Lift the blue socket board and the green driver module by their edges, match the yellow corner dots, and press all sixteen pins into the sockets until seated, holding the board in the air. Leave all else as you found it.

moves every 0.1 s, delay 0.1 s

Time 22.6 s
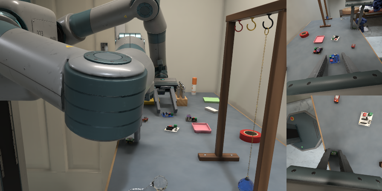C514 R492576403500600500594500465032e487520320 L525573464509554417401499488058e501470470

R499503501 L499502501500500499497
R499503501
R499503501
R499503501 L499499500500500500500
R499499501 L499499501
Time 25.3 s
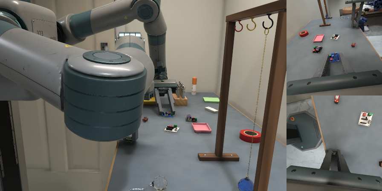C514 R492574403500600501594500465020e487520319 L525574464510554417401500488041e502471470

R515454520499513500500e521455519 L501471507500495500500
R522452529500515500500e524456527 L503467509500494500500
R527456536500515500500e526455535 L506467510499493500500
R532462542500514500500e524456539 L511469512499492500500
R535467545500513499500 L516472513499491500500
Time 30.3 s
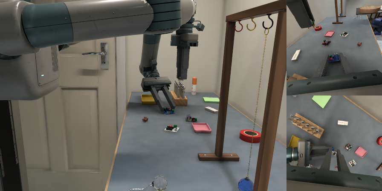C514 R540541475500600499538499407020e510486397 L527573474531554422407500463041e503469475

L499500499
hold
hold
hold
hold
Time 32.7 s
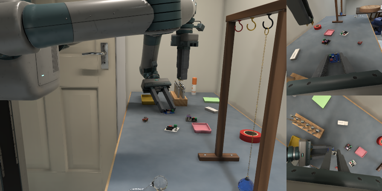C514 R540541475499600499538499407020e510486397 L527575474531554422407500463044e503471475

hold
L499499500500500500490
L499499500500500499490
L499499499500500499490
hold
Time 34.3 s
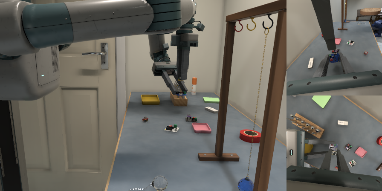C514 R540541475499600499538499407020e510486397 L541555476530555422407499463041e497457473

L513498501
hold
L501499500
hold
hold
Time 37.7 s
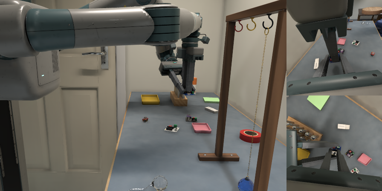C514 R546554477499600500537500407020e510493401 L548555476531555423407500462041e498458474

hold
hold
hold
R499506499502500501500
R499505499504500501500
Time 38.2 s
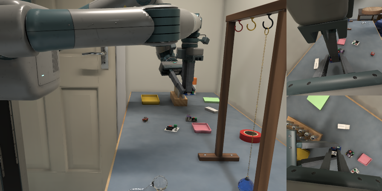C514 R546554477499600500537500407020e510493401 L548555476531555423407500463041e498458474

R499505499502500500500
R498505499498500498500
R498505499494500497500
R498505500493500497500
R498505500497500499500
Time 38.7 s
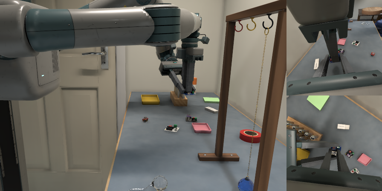C514 R546554477500600499537499407020e510493400 L548555476531555423407500463041e498458474

R499504499501500500500
R499502498503500501500
R499499498
R498497499
R498495499
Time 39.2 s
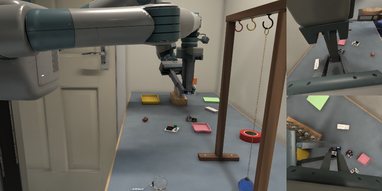C514 R546554477500600499537500407020e510493401 L548554476531555422407500463041e498457474

R498495500 L498498500500500500500
R498495499
hold
L499501500
hold
hold
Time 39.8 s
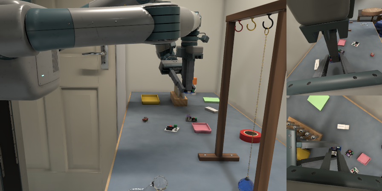C514 R546553477500600500537500407020e510492401 L548553476531554422407500463041e498457474

R499499499
hold
hold
hold
R498498499500500500510
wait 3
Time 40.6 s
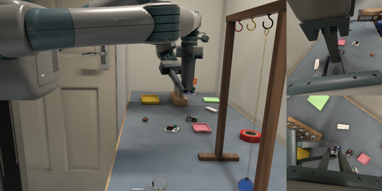C514 R546553477500600500537500407030e510492401 L548554476531555422407500463041e498457475

R499498500
R499495500
R499489499
R499480499
R500473496 L496499499
R503468492 L489499498
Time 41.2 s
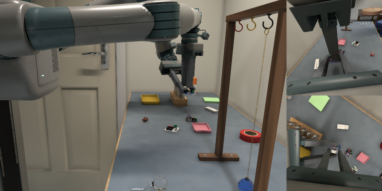C514 R546549477500600500537500407030e510491401 L548554476531555422407500463041e498457474

R505468485 L480500498
R508471477 L470503497
R509476473 L464507496500501500500
R509481472 L462514495
R508485475 L464521496
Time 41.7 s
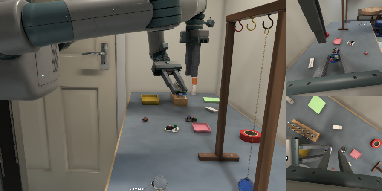C514 R549537470500600500537500407030e510484397 L538556475532555422407500462041e497457472

R506489481 L471530497500501500500e510520504
R504493487 L478534498
L486534499
R500497497 L492530499
L496524499
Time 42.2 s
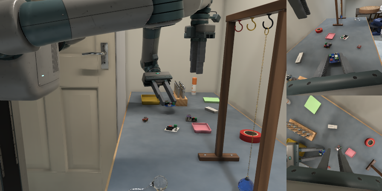C514 R552534464500600500537500407030e510482391 L528568474531554422407500463041e501465473

L497517500
L499511500
L499506500
hold
hold
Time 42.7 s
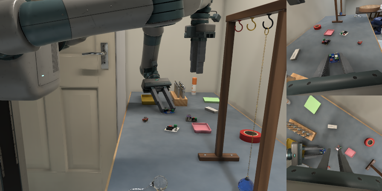C514 R552533463500600500537500407030e510481391 L527575474531554422407500463041e503471474

L499501500500500500500
hold
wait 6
L499499500
hold
R499499500
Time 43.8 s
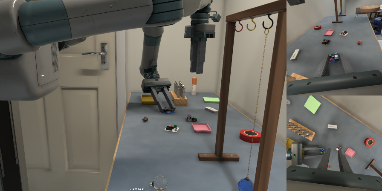C514 R552533463500600500537500407030e510481391 L527575474531554422407500463041e503471475

R499499500
L499499500500500500517
hold
R499499500
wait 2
L498496501
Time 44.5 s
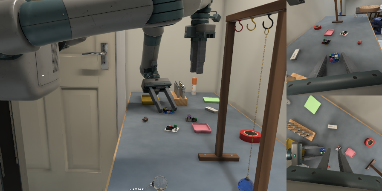C514 R552533464500600500537500407030e510481391 L527575474531554422407500463058e503471474

L497492503
L496484507
L495478511
L493471516
L491469520
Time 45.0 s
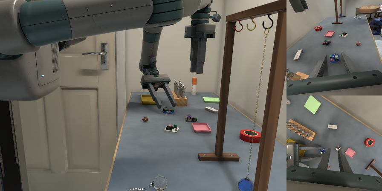C514 R552533464500600500537500407030e510481391 L526569477531554422407500463058e502468475

L491470521
L492474519
L493480515
L495486511
L496492505e499494507
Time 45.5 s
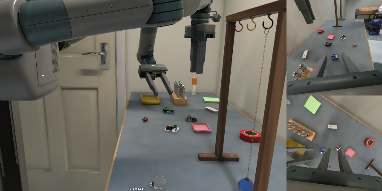C514 R552533464500600500537500407030e510481391 L523559485531555422407500463058e501460479

L498496502
hold
hold
hold
hold
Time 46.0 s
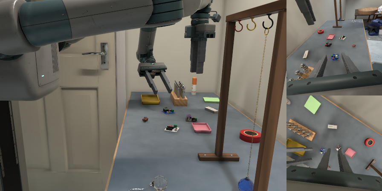C514 R552533464500600500537500407030e510482391 L523558486531554422407500463058e500458481

hold
hold
hold
hold
hold
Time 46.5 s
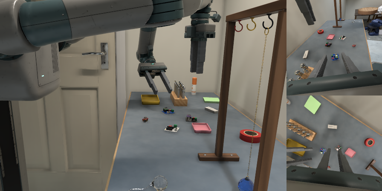C514 R552533464500600500537500407030e510482391 L523558486531554422407500463058e500458481

done
